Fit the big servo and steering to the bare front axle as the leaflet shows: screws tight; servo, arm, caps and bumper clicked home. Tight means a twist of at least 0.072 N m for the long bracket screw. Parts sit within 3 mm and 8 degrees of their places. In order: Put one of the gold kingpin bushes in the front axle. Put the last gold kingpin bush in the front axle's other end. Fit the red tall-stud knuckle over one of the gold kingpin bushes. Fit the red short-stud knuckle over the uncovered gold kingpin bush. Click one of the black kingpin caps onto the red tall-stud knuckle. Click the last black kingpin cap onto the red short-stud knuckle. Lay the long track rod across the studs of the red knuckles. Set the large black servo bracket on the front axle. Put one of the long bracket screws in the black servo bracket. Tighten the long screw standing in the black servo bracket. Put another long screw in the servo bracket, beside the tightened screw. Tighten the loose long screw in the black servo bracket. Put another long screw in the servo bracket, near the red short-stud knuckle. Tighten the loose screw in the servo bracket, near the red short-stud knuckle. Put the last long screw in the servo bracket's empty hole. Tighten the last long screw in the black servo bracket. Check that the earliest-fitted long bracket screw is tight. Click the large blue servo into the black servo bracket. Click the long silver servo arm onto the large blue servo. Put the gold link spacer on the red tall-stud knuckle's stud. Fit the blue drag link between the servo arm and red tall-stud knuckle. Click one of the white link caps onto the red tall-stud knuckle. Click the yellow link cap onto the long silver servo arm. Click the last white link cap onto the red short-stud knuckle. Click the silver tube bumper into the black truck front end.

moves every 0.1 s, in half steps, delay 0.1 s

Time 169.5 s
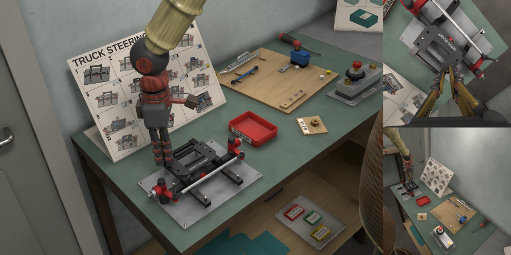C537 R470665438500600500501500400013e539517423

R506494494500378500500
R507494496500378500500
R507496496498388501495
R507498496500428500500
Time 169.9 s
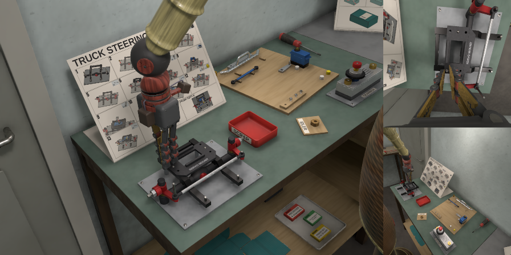C537 R470664437500600500578500438013e539516423

R504498499500482500500
R501496502500546500500
R499496503500594500500
R501496504500616500500
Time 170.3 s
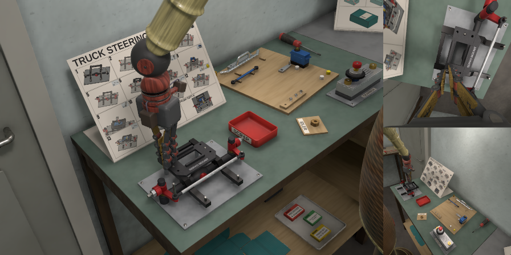C537 R470665437500600500576500436008e539516423

R501496504500620500500
R502496506500622500497
R504496505502622499500
R504496505502622499500
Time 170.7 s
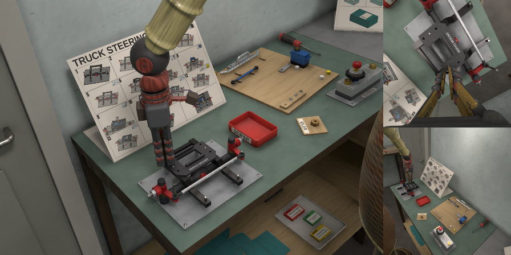C537 R470665438500600500499500400008e539516423

R506496505500620500500
R508496504501620502500
R508496504502614499505
R505496503500574500500
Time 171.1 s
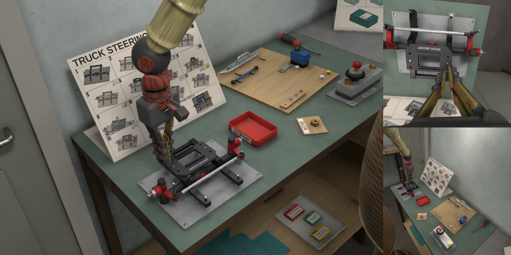C537 R470665439500600500417500444007e539516424

R504496501500520500500
R501496497500456500500
R499494496500406500500
R498494494500382500500
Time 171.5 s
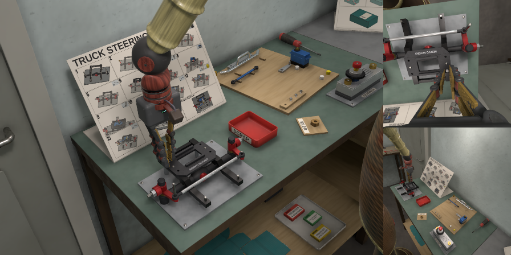C537 R470665439500600500423500436012e539516424

R500496494500378500500
R502496493500378500500
R502496493498378501500
R504496492498378501500
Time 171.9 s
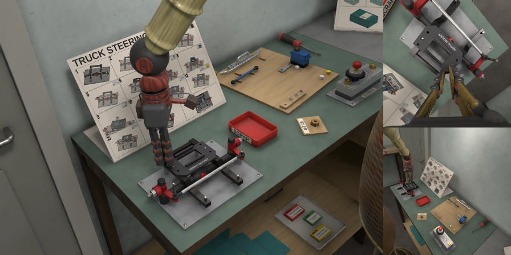C537 R470665438500600500501500400012e539517423

R506496494500378500500
R509496495501378502500
R507496496501388502495
R506496498500428500500
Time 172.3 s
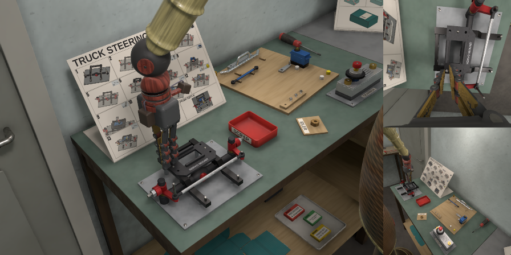C537 R471665437500600500578500437012e539516422

R504496499500480500500
R503498501500546500500
R501498502500594500500
R499496503500616500500
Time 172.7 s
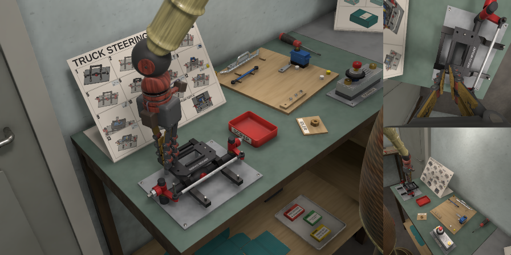C537 R470665437500600500576500436010e539516422

R501496504500620500500
R501496504500622500500
R502496506500622500500
R504496505500622500500
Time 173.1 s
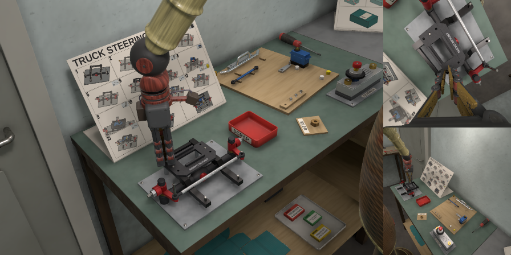C537 R470665438500600500499500400008e539516423

R504496505501622502500
R506496505502622499500
R506496505502614499505
R505496503500572500500
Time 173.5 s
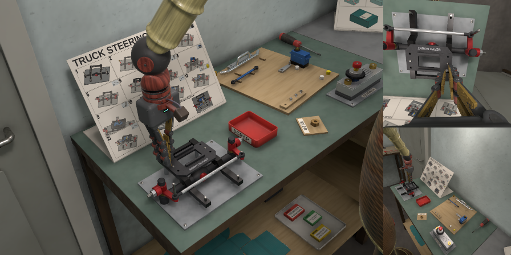C537 R470665439500600500422500437008e539517424

R503496501501522502500
R502496499500472500500
R501496497500438500500
R501498496500424500500
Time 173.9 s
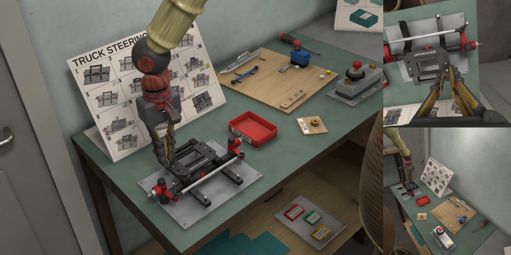C537 R470665439500600500418500442013e539516424

R501498496500426500495
R501498497500454500500
hold
hold
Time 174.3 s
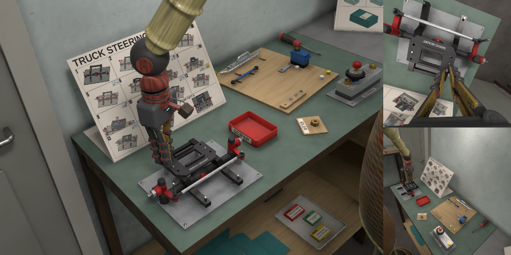C537 R470665439500600500449500414013e539517424

R504496499501506502500
R504496501501536502500
R505496503500570500500
R507496502500586500500
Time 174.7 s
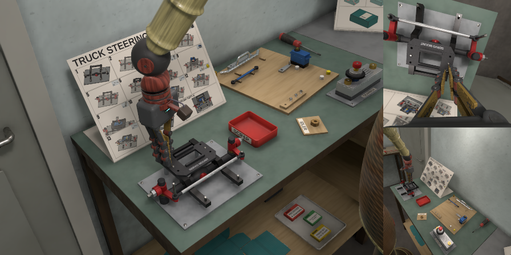C537 R470665439500600500435500424008e539517424

R507496502500584500504
R506496500500554500500
R504496499500516500500
R501496497500466500500
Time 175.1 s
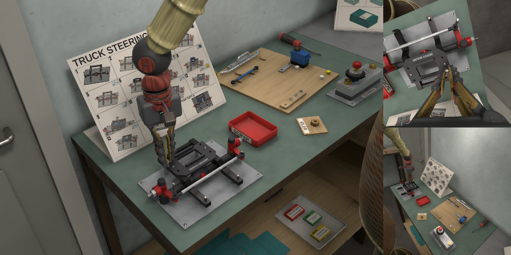C537 R471665439500600500407500463011e539517424

R499496498500428500500
R499496496500412500500
R499496496500416500500
R501496497500446500500
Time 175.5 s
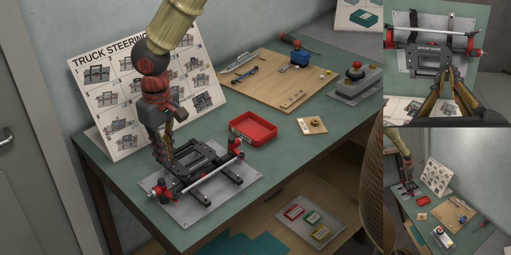C537 R470665439500600500436500423012e539517424

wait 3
R504496499500500500495
hold
hold
R504496501500508500500
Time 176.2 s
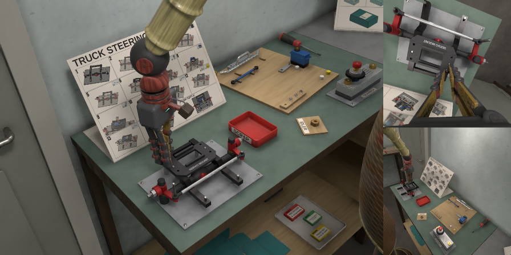C537 R470665439500600500449500414012e539517423

R504496501500538500500
R505496503501568502500
R505496503501586502500
R505496503500584500504
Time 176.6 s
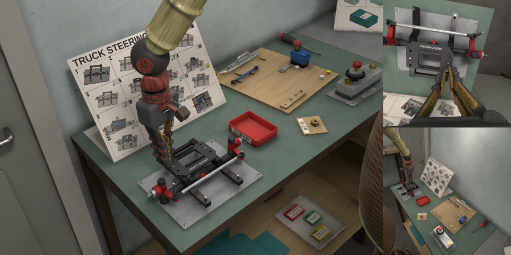C537 R470665439500600500429500429008e539517424

R505496503500554500500
R503496501500516500500
R500496500500468500500
R499496498500428500500
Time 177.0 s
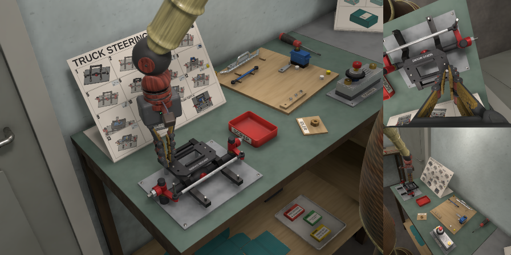C537 R471665439500600500407500462009e539517424

R501496496500410500500
R501496496501414502495
R501496496501446502500
hold
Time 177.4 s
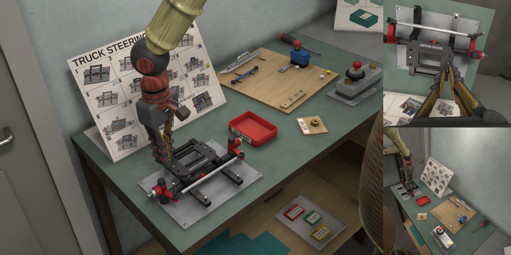C537 R470665439500600500442500418012e539517424

hold
R502496499500508500500
R504496501500538500500
R505496503500570500500
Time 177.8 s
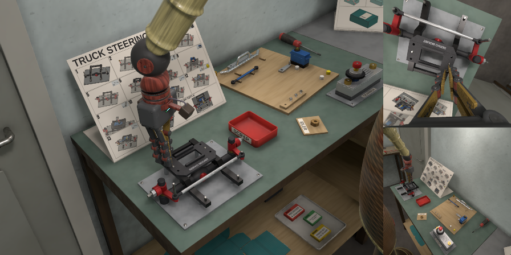C537 R470665439500600501445500416008e539517424

R505494503500586500500
R507494502500584500505
R504494501500554500500
R502494499501516502500
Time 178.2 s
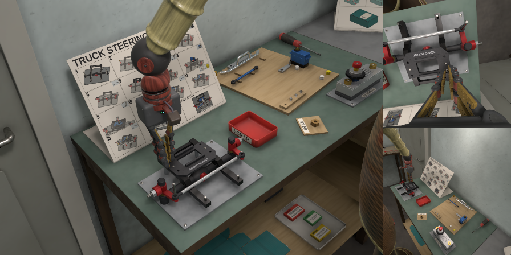C537 R470665439500600500411500455008e539517424

R501494497501466502500
R499494496500428500500
R499498496500412500500
R499498498498416501495
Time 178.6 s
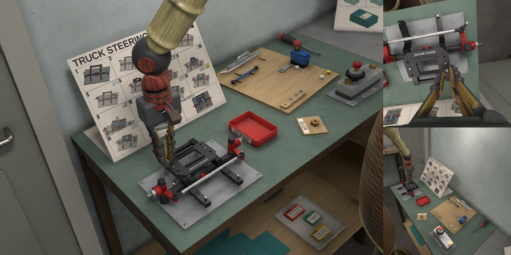C537 R470665439500600500420500441013e539517424

R503496497500446500500
R504496499500480500500
hold
R504496499500508500500
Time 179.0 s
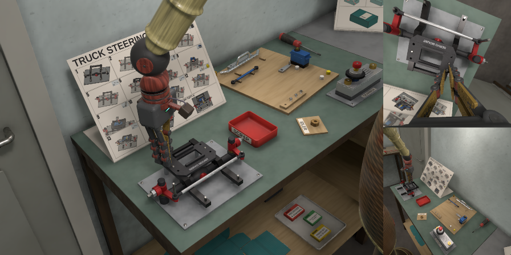C537 R470665439500600500449500414009e539517424

R504496501500538500500
R505496503500570500497
R507496502500586500500
R507496502500584500505
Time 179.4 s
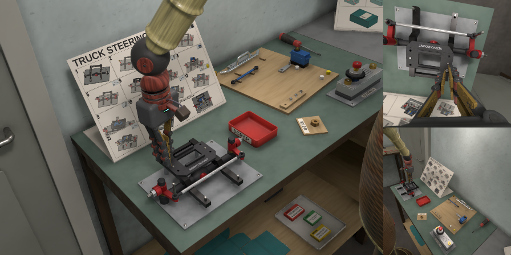C537 R470665439500600500423500436008e539517424

R504496501500554500500
R504496499500516500500
R501496497500466500500
R499496496500428500500
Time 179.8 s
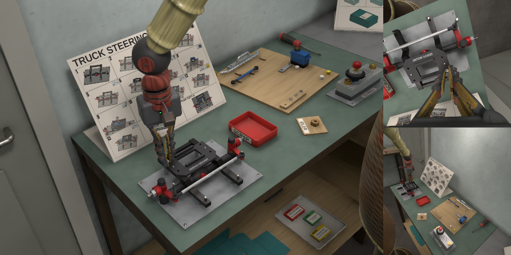C537 R471665439500600500407500462008e539517424

R499496496501412502500
R499496496501416502495
R503496497500446500500
hold
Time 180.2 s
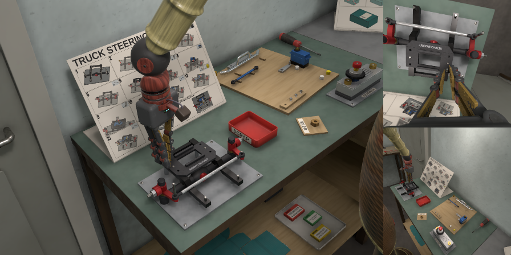C537 R470665439500600500442500419013e539517424

hold
R503496501500508500500
R503496501500538500500
R505496503500568500500
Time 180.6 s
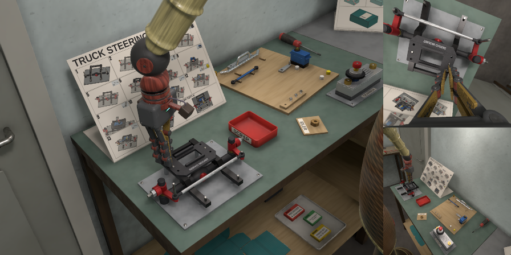C537 R470665439500600500448500415008e539517424

R505496503501586502497
R505496503501584502505
R504496501500554500500
R502496499500516500500
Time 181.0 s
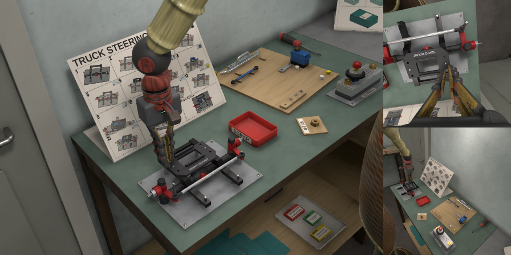C537 R471665439500600500411500455008e539517424

R499496498500468500500
R499496498500428500500
R501498496500410500500
R501496496501414502495
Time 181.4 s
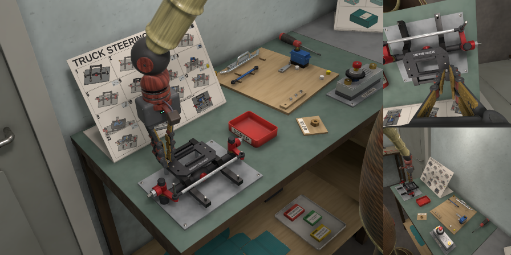C537 R470665439500600500419500441013e539517424

R503496497500446500500
hold
hold
R502496499501508502500
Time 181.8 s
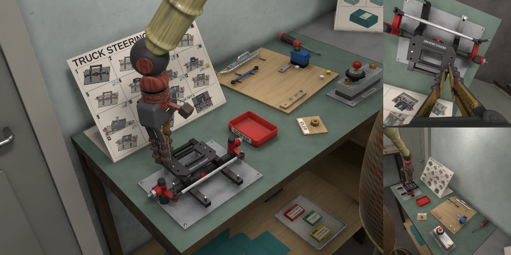C537 R470665439500600500449500414008e538517424

R503496501501538502497
R505496503500570500500
R505496503500586500500
R505496503500584500505
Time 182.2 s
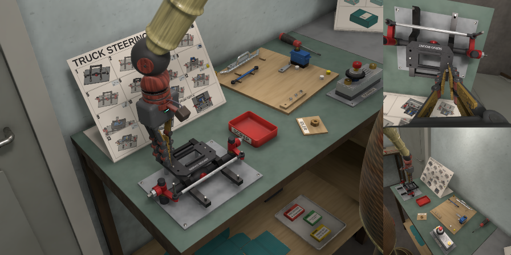C537 R470665439500600500429500430008e539517424

R504496501501554502500
R502496499501516502500
R499496498500466500500
R499496498500428500500
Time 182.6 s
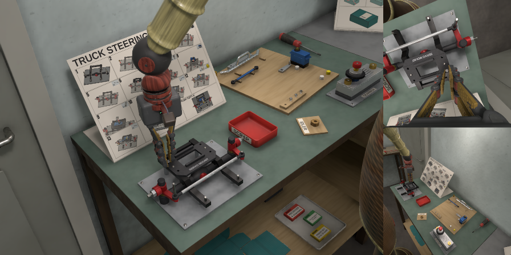C537 R470665439500600500407500462013e539517424

R501496496500412500500
R503496495500416500500
R503496497500446500500
R502496499500478500500
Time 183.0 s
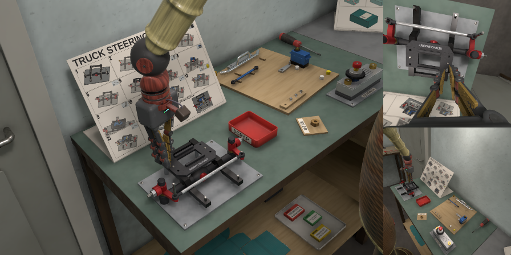C537 R470665439500600500442500419013e539517424

hold
hold
R504496499500502500495
hold
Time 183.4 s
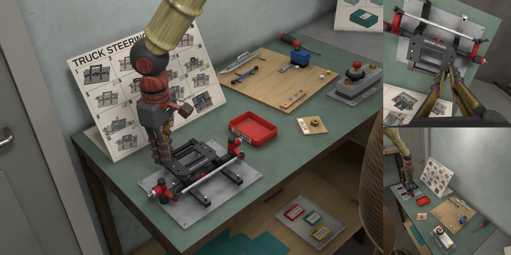C537 R470665439500600500450500413013e538517424

hold
R504496501500508500500
R504496501500538500500
R505496503501570502500
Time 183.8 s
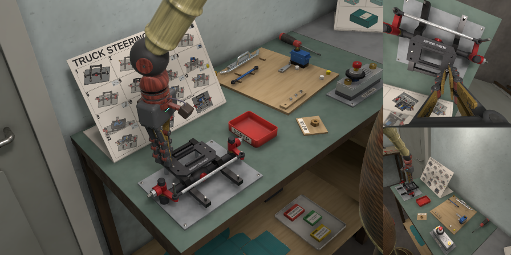C537 R470665439500600500448500415008e538517424

R505496503501586502497
R505496503500584500505
R504496501500554500500
R502496499500514500500
